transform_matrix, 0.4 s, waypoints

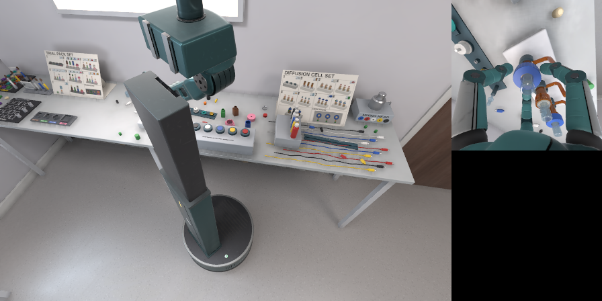R 100 506 123, 0 0 -100, -95 31 0, 50, tips 0 -36 153, 30 17 153, -26 15 151. Base. Camera -263 -488 986, 38 49 -79, 77 -64 -3
matrix: -0.313 -0.950 0.001 0.100 -0.950 0.313 -0.004 0.506 0.004 -0.003 -1.000 0.123; gripper: 0.050; thumb: 0.000 -0.036 0.153; index: 0.030 0.017 0.153; middle: -0.026 0.015 0.151
base: 0.000 0.000 0.000

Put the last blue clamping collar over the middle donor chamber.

matrix: -0.318 -0.948 0.002 0.098 -0.948 0.318 -0.004 0.507 0.003 -0.003 -1.000 0.123; gripper: 0.052; index: 0.030 0.018 0.153; middle: -0.027 0.015 0.151
